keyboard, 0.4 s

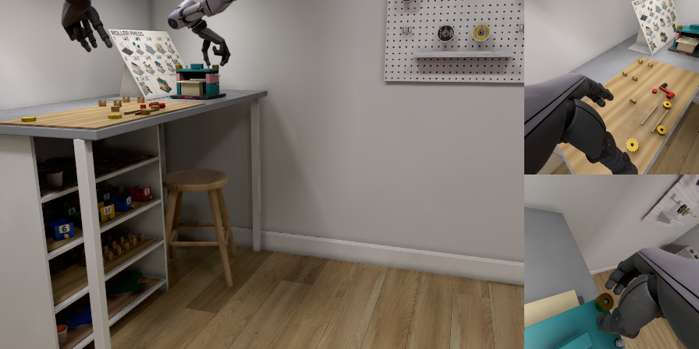R -187 59 2082, 0 100 0, 96 0 27, 39, tips 15 20 124, 23 73 125, 5 73 125, -11 40 66, -27 37 59. L -432 -12 1396, 34 90 26, 66 -4 -75, 96, tips 15 10 124, 26 -104 125, 5 -104 126, -11 -40 66, -27 -38 59. Base. Camera 998, 0 24 97, 100 1 0

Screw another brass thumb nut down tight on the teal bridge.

R> d1 q43
